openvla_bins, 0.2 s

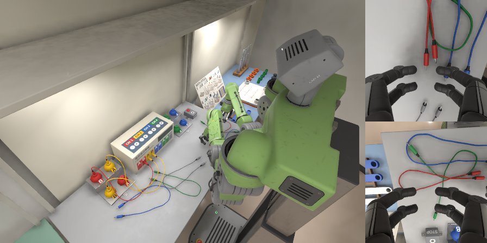R 296 -17 1321, -3 73 68, -60 53 -60, 33, tips 19 -25 131, 18 24 130, -18 24 130, -18 -24 130. L 177 155 1237, -2 73 68, 81 41 -42, 34, tips 18 25 131, 18 -25 130, -18 -25 131, -18 24 131. Base. Camera 977, 3 -73 -68

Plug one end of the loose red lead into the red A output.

128 128 128 128 128 128 66 128 128 128 128 128 128 128 128 128 128 128 128 127 129 128 128 128 128 68 128 128 128 128 128 128 128 128 128 128 128 128 128 128 128
